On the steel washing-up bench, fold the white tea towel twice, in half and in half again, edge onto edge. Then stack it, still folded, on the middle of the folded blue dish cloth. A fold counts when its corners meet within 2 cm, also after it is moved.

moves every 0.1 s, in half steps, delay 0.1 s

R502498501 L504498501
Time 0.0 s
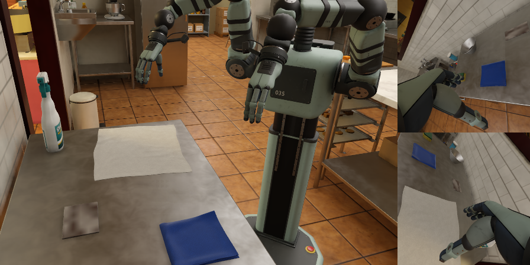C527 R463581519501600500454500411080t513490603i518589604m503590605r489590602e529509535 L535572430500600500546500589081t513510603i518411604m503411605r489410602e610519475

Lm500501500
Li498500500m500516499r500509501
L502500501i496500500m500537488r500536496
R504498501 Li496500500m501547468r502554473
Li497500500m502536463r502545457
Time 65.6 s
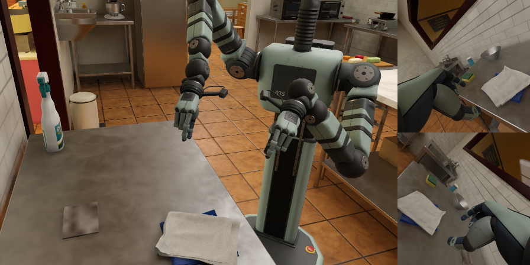C527 R495596440493594466478466409027t513512604i513567605m505537562r491534555e502520538 L545598426458587475515534593034t512493604i513429605m505463563r492466556e619625460

done
